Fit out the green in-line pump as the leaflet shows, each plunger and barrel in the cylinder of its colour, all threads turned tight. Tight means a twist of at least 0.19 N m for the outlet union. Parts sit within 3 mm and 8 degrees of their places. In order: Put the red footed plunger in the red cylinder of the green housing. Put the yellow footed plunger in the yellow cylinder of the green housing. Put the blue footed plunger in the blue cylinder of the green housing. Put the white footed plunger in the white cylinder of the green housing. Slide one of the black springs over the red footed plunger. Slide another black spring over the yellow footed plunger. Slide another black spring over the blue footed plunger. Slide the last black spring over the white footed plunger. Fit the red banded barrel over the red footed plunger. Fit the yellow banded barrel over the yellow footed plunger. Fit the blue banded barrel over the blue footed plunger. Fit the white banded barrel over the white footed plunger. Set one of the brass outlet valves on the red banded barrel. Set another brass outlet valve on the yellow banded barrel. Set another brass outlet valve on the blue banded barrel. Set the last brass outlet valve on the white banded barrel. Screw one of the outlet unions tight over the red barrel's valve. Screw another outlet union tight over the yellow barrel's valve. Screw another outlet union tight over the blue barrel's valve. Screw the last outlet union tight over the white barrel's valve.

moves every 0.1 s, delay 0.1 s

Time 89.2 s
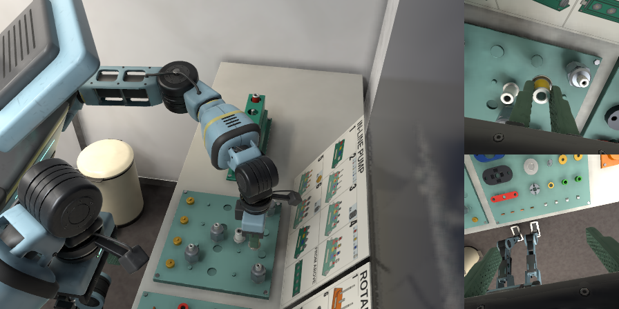C544 R448654338500600499483499401110e396633291 L508727414500600500483500401021e466662478

L501473538e498482536
L501483548e496485543
L502488552
L502489552
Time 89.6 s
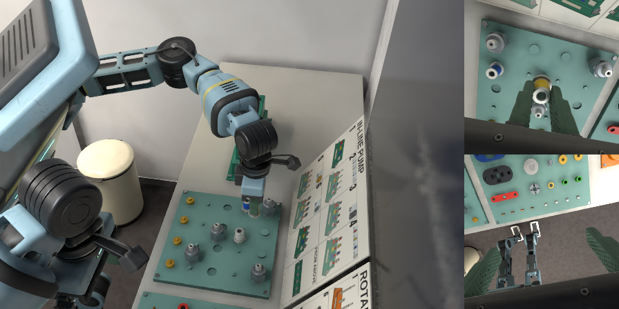C544 R448654338500600499483499401110e396633291 L508717431500600500483500401021e465654493

L501488552
L501488552
L502489551e485494538
L502490552e484493536
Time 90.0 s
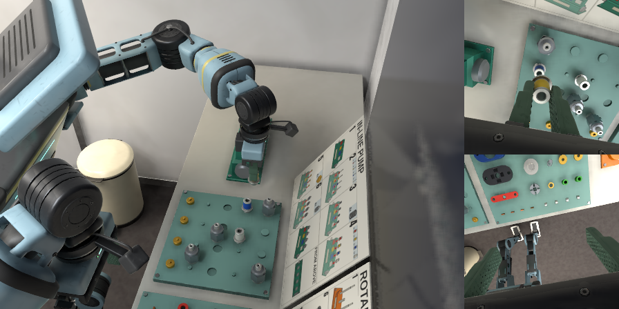C544 R448654338500600499483499401110e396633291 L509712454500600500483500401021e460652512

L501490552
L501492552
L502493552
L502495552
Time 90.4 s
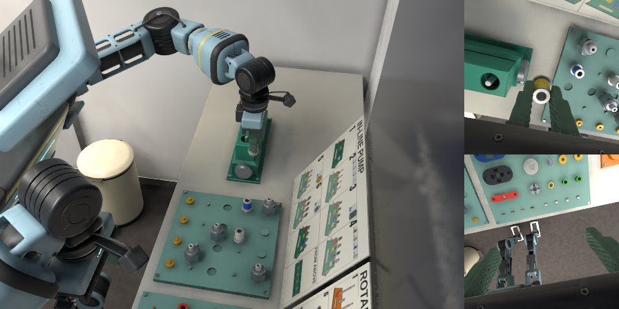C544 R448654338500600499483499401110e396633291 L510708477500600500483500401021e452651527

L502496552e481501525
L502496553e482499522
L502496553
L501498552
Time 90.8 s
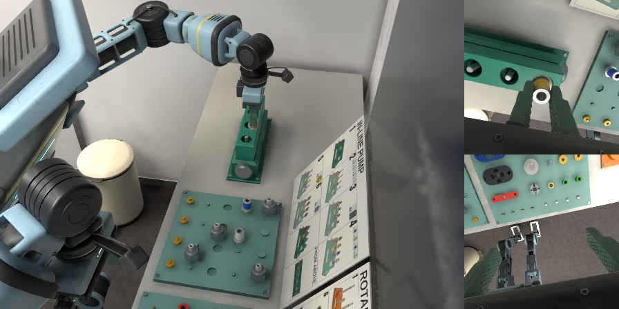C544 R448654338500600499483499401110e396633291 L511706497500600500483500401021e445652538

L502497550
L502498547
L501498537
L500498526
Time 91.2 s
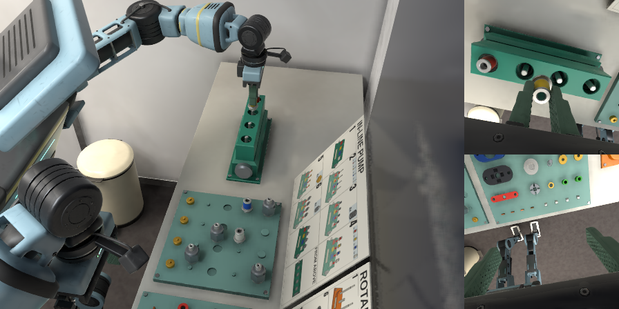C544 R448654338500600499483499401110e396633291 L511705521500600500483500401021e438654544

L500498514
hold
L501500500
hold
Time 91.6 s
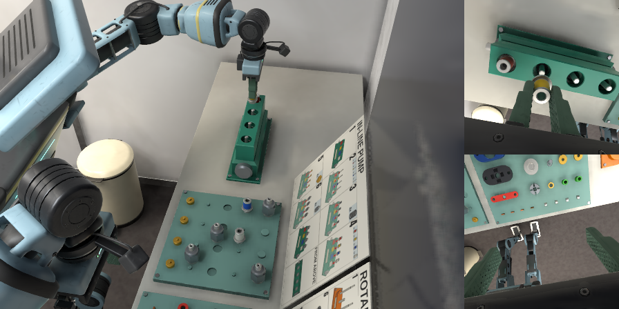C544 R448654338500600499483499401110e396633291 L511705526500600500483500401021e437655546

L500502499
L501510499e500501499
L502518500e500503500
L501518500e500504501
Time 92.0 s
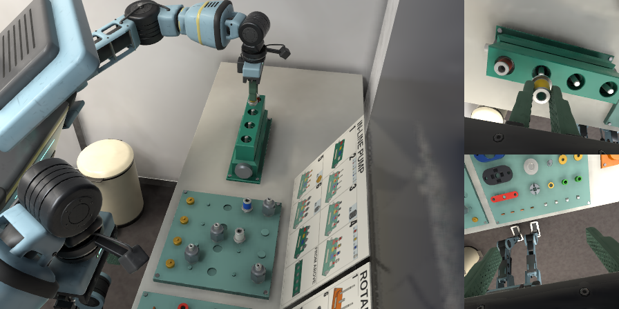C544 R448654338500600499483499401110e396633291 L512707526500600500483500401021e437655546

L500515500e500504501
L500514500
L500516500
L500516500
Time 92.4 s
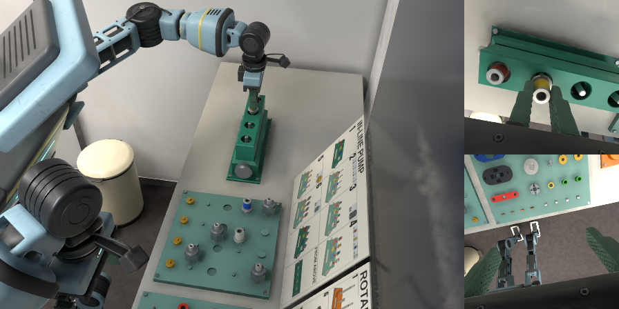C544 R448654338500600499483499401110e397633291 L512715526500600500483500401021e437657546

L500514500
L500508500
L500502500500500500513
hold
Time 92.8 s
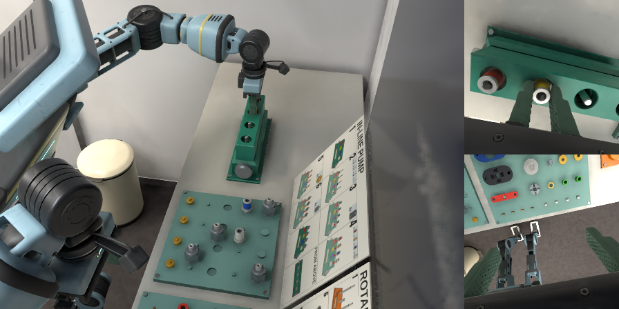C544 R448654338500600499483499401110e397633291 L512720526500600500483500401021e437659546

hold
hold
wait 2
L500489499
L500479496500500500503
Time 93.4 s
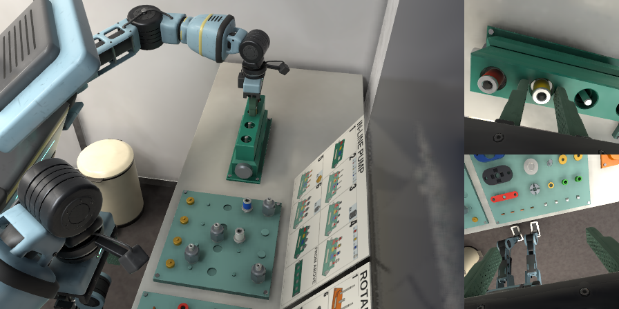C544 R448654338500600499483499401110e397633291 L512720526500600500483500401034e437659546

L498479482
L496486467
L496494456e508493492
L496500451500500500503e511493488
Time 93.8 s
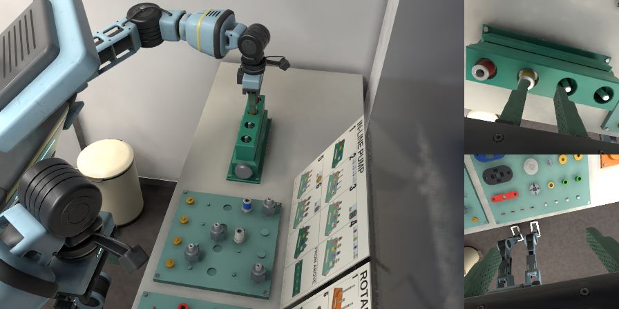C544 R448654338500600499483499401110e397633291 L511712518500600500483500401034e438657545

L495503449500500500503e513496486
L495505450e515498484
L495505450e515498482
L495504449e517499479
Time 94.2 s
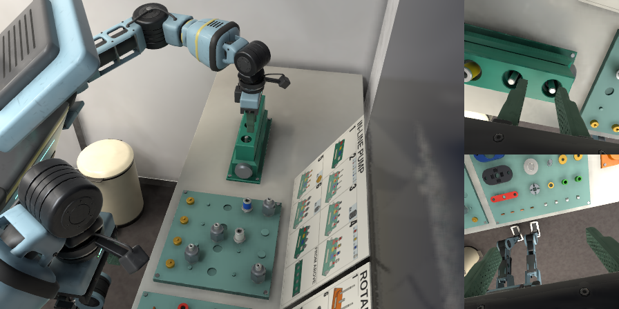C544 R448654338500600499483499401110e397633291 L509712499500600501483501401037e444654539

L495505449e517498477
L495507450e517498475
L496512452
L496519455
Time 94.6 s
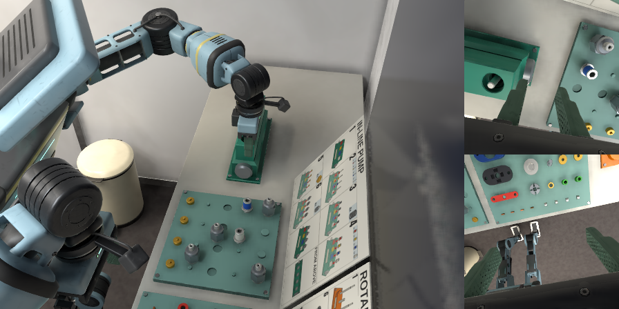C544 R448654338500600499483499401110e396633291 L507715475500600500483500401037e451653529

L497524460
L497526465
L498523473
L498517481e507504485
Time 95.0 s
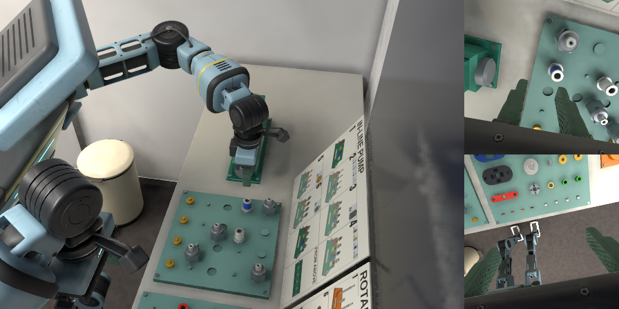C544 R448654338500600499483499401110e396633291 L505725457500600500483500401037e458658518

L499509491
hold
hold
L500499500
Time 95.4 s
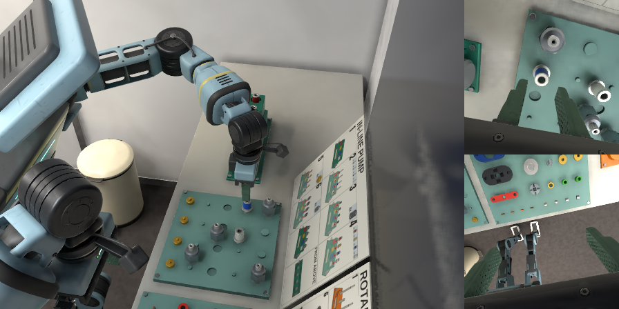C544 R448654338500600499483499401110e396633291 L505730452500600500483500401037e460659514

L500501499
L500508499
L501517500
L501521501
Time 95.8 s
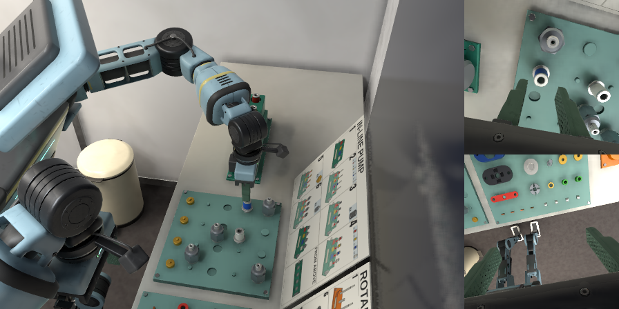C544 R448654338500600499483499401110e396633291 L505731452500600500483500401037e460660514

L500520500
L500516500
L500512500
hold
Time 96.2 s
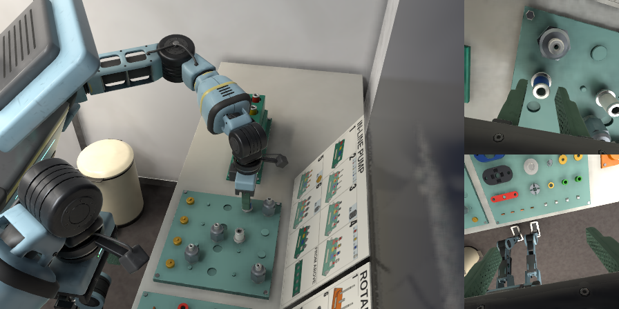C544 R448654338500600499483499401110e396633291 L505739452500600500483500401037e461664513

L500502500
L500500500500500500463
hold
hold
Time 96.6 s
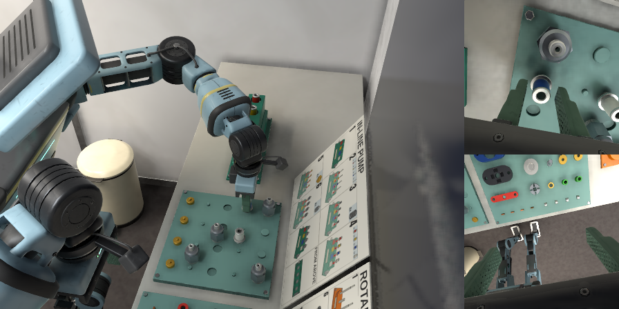C544 R448654338500600499483499401110e396633291 L505740452500600500483500401033e461665513

hold
hold
hold
L500493501
L500485501
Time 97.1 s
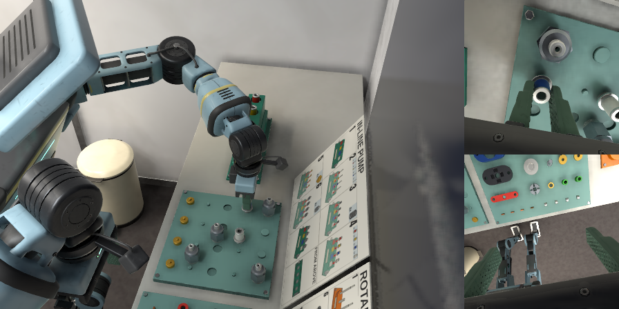C544 R448654338500600499483499401110e396633291 L505740452500600500483500401021e461665513

L500473500
L499464500e498482503
L500457506e496477506
L500456514e494478510
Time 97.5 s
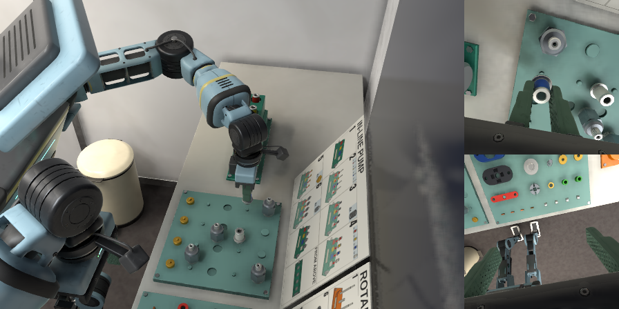C544 R448654338500600499483499401110e396633291 L505730452500600500483500401021e460660514

L501460525e490483518
L501467536e487488524
L502475543e485492528
L503482546e483495527
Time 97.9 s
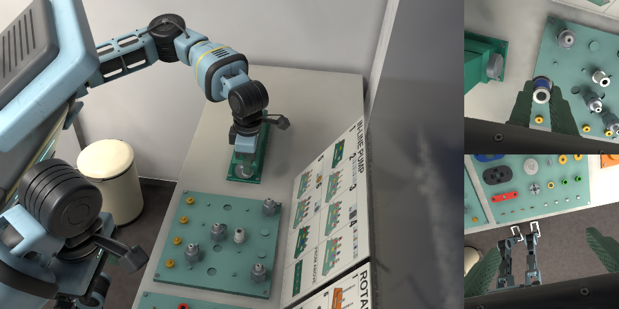C544 R448654338500600499483499401110e396633291 L505713462500600500483500401021e455652522

L503489549e483500527
L503493550e481502527
L503496550e482502524
L503496550e482502522
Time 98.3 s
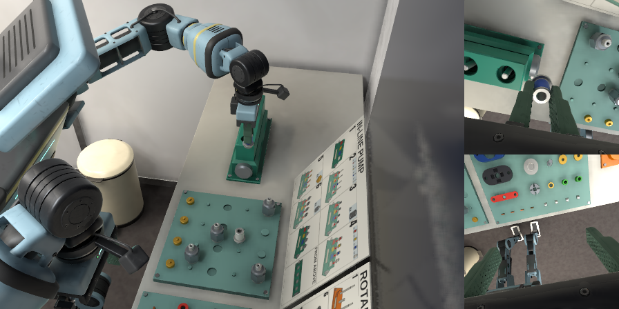C544 R448654338500600499483499401110e396633291 L507707483500600500483500401021e448652534

L503495548e483501519
L503496544500500500500
L503497535
L502497525
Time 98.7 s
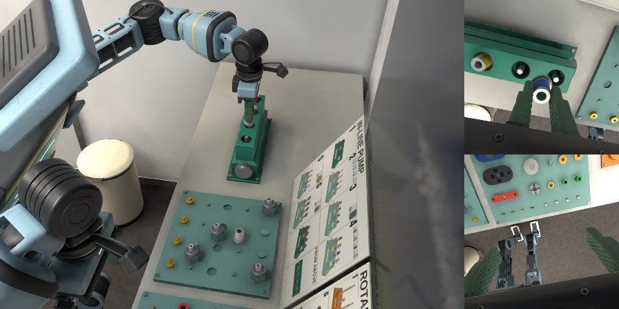C544 R448654338500600499483499401110e396633291 L508705504500600500483500401021e440653542

L501499513
hold
hold
hold
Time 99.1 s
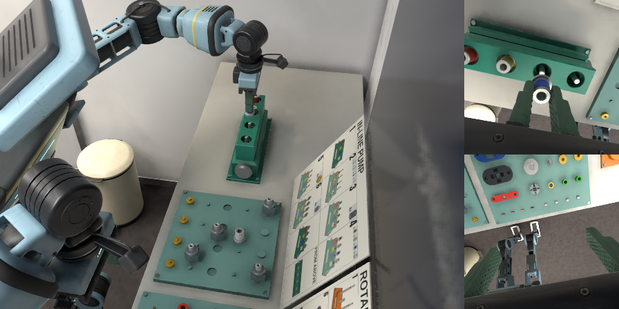C544 R448654338500600499483499401110e396633291 L509705511500600500483500401021e438653544

hold
L501509499
L501518499
L501519500
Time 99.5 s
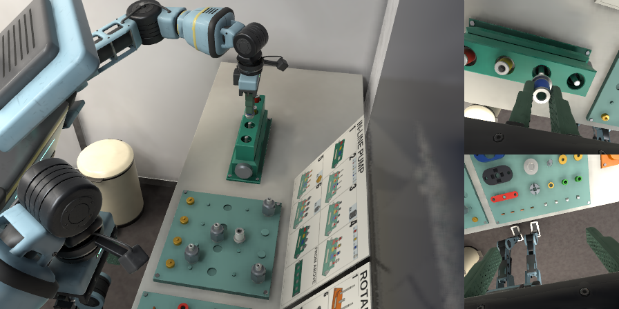C544 R448654338500600499483499401110e396633291 L509708510500600500483500401021e439654544

L501514500
L500514500
L500516500
L500516500
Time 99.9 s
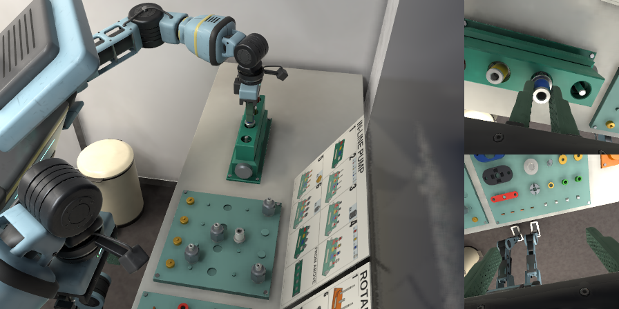C544 R448654338500600499483499401110e396633291 L509715510500600500483500401021e439656544

L500513500
L500508500
L500503500500500500513
hold
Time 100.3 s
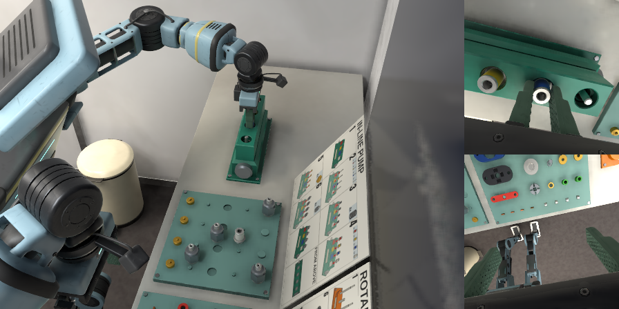C544 R448654338500600499483499401110e396633291 L509720510500600500483500401021e439659544

hold
hold
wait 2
L500488499
L499477496500500500503e500488499
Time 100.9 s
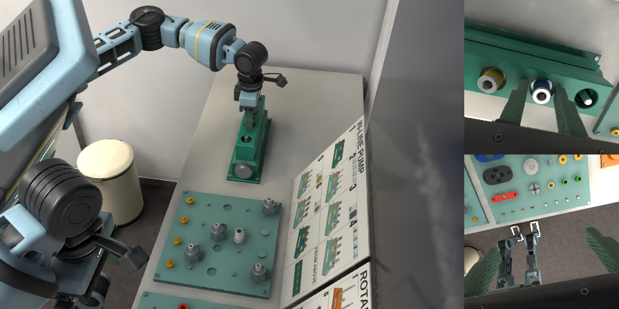C544 R448654338500600499483499401110e396633291 L509719510500600500483500401034e439659544

L497479479
L495488461
L495498450
L495504446
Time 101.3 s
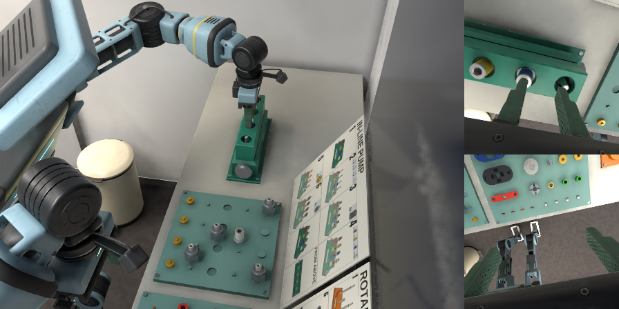C544 R448654338500600499483499401110e396633291 L508712502500600500483500401037e441655542

L493507446e519496478
L493508446e519496474
L494508446e519499473
L494510446e519500470
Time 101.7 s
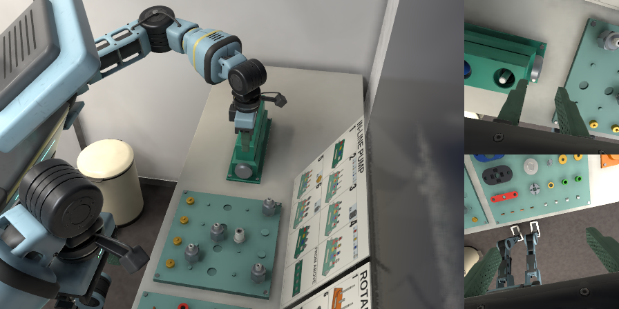C544 R448654338500600499483499401110e397633291 L505714478500600500483500401037e449654532

L494514448e519504468
L495515448e518504466
L494518449e517507464
L494516449e515507463
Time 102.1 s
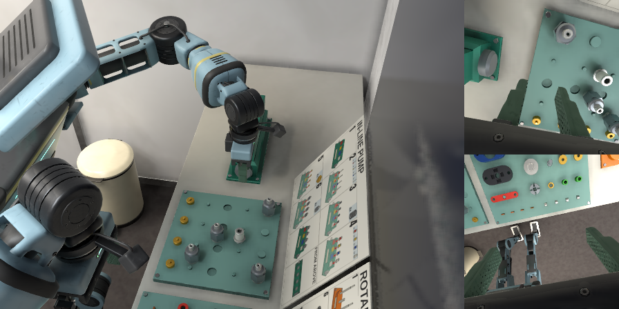C544 R448654338500600499483499401110e397633291 L502720455500600500483500401037e458655518

L494516450e513508462
L494516454e511507462
L496512463
L497509474
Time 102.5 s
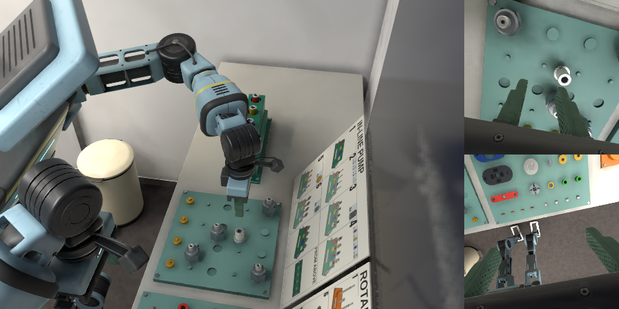C544 R448654338500600499483499401110e396633291 L500727434500600500483500401037e464658502

L499505486
hold
hold
hold
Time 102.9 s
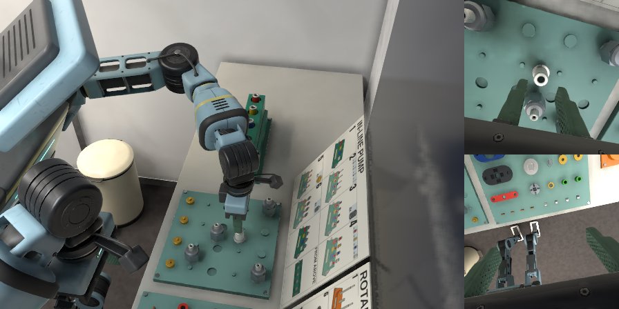C544 R448654338500600499483499401110e396633291 L499730427500600500483500401037e465659495

L501508500
L501517500
L500521501
L500519501
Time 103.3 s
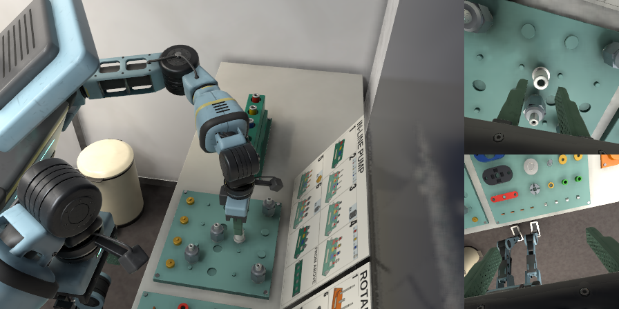C544 R448654338500600499483499401110e396633291 L499732427500600500483500401037e465661495

L500516500
L500512500
L500506500
hold
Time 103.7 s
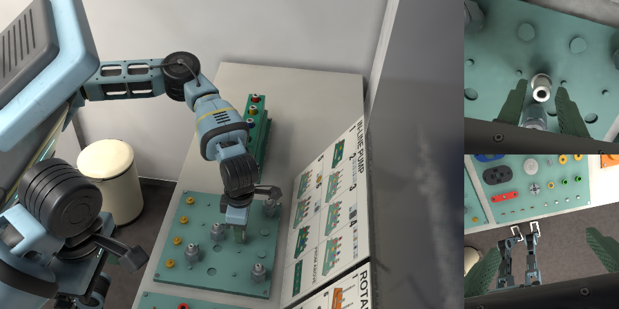C544 R448654338500600499483499401110e396633291 L499739427500600499483499401037e465665494

hold
L500500500500500500463
hold
hold
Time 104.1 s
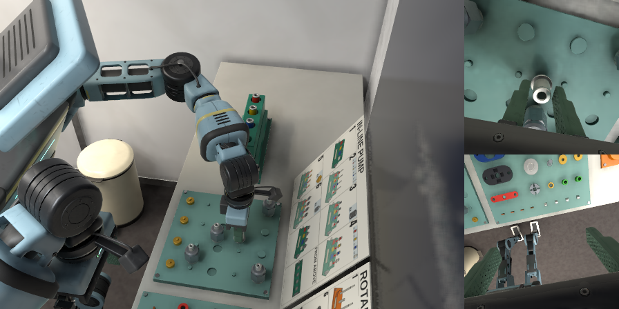C544 R448654338500600499483499401110e396633291 L499740427500600499483499401023e465666494

hold
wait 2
L500492500e500492500
L500483500
L500469499
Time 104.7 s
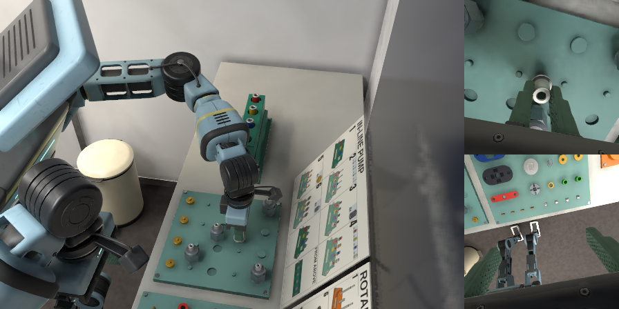C544 R448654338500600499483499401110e396633291 L499739427500600500483500401021e465665494

L499461502
L501458513
L502462527e494479523
L503471540e490482534
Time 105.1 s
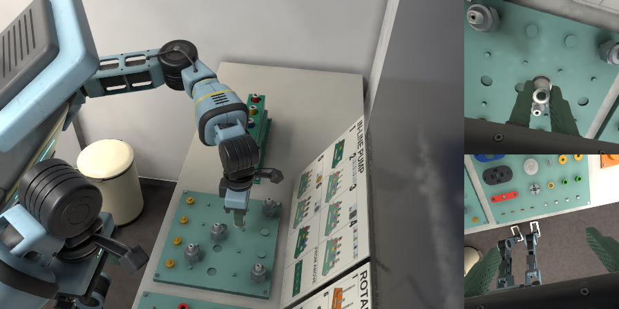C544 R448654338500600499483499401110e396633291 L499724429500600500483500401021e464657498

L504480548
L505485552
L505485552
L505485552
